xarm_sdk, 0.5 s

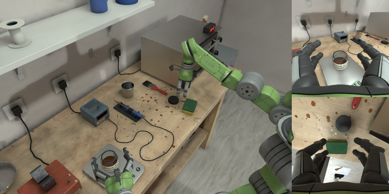R 579 -161 107, 0 0 -100, 31 -95 0, 69, tips 18 -42 146, 18 43 146, -18 43 147, -18 -43 146. L 560 397 147, 86 -49 -10, -50 -87 0, 100, tips 19 58 146, 18 -58 146, -18 -57 147, -18 58 147. Camera 183 680 865, 46 -59 -67, -78 -62 1
right.set_servo_cartesian([579.1, -161.0, 107.1, -179.9, 0.2, 18.0])
right.set_gripper_position(465)
right.move_thumb(18.1, -42.3, 146.4)
right.move_index(18.4, 42.7, 146.4)
right.move_middle(-18.4, 42.7, 146.5)
right.move_ring(-18.4, -42.7, 146.4)
left.set_servo_cartesian([560.2, 396.5, 147.4, 179.9, -84.0, -29.6])
left.set_gripper_position(672)
left.move_thumb(18.7, 57.8, 146.4)
left.move_index(18.4, -57.8, 146.5)
left.move_middle(-18.4, -57.4, 146.5)
left.move_ring(-18.4, 57.6, 146.7)

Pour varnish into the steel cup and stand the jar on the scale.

right.set_servo_cartesian([579.3, -161.0, 107.1, -179.9, 0.1, 18.0])
right.set_gripper_position(468)
right.move_thumb(18.1, -42.5, 146.4)
right.move_index(18.4, 43.0, 146.4)
right.move_middle(-18.4, 43.1, 146.6)
right.move_ring(-18.4, -43.1, 146.4)
left.set_servo_cartesian([556.4, 398.7, 160.9, 179.7, -84.2, -29.6])
left.set_gripper_position(675)
left.move_thumb(18.7, 58.0, 146.4)
left.move_index(18.4, -58.2, 146.4)
left.move_middle(-18.4, -57.1, 146.4)
left.move_ring(-18.4, 57.2, 146.5)
